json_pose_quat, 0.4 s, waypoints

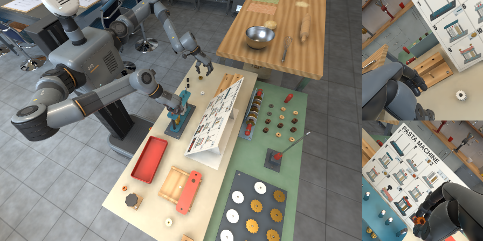R 565 -63 234, 0 0 -100, 98 22 0, 13, tips 17 31 123, 25 59 125, 6 60 124, -13 42 57. L 564 340 134, 0 0 -100, -99 -13 0, 37, tips 17 -20 124, 26 -74 124, 6 -74 124, -13 -41 67. Base. Camera 816 -445 857, -27 46 -85, 90 43 -5
{"right": {"position": [0.565, -0.063, 0.234], "rotation": [0.000, -0.625, -0.780, 0.002], "gripper": 0.013, "thumb": [0.017, 0.031, 0.123], "index": [0.025, 0.059, 0.125], "middle": [0.006, 0.060, 0.124], "ring": [-0.013, 0.042, 0.057]}, "left": {"position": [0.564, 0.340, 0.134], "rotation": [0.002, 0.751, -0.661, -0.001], "gripper": 0.037, "thumb": [0.017, -0.020, 0.124], "index": [0.026, -0.074, 0.124], "middle": [0.006, -0.074, 0.124], "ring": [-0.013, -0.041, 0.067]}, "base": [0.000, 0.000, 0.000]}

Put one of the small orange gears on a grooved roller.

{"right": {"position": [0.544, -0.020, 0.220], "rotation": [0.001, -0.655, -0.755, -0.001], "gripper": 0.000, "thumb": [0.018, 0.041, 0.121], "index": [0.024, 0.054, 0.123], "middle": [0.006, 0.057, 0.123], "ring": [-0.013, 0.041, 0.057]}, "left": {"position": [0.565, 0.340, 0.133], "gripper": 0.038, "middle": [0.006, -0.073, 0.124]}}
